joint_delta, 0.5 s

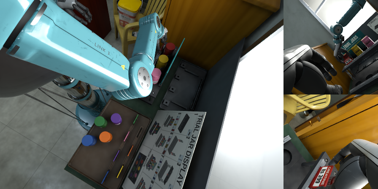R joints 29 27 -54 85 7 -55 22, 502 -182 1035, 14 -30 -94, 90 44 0, 33, tips 16 14 124, 15 79 126, 6 44 66. L joints -26 50 -33 111 2 19 18, 246 141 1080, 42 -51 -75, -48 57 -67, 22, tips 15 -28 125, 21 -65 125, 4 -65 126. Torso joints 609. Base. Camera 85 -481 1578, 27 24 -93, 79 -61 7

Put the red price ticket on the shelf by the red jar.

R497494499485494513502485t500505500i500495500m500500500 L501500500500500500500500t500500500i500501500 B500500500
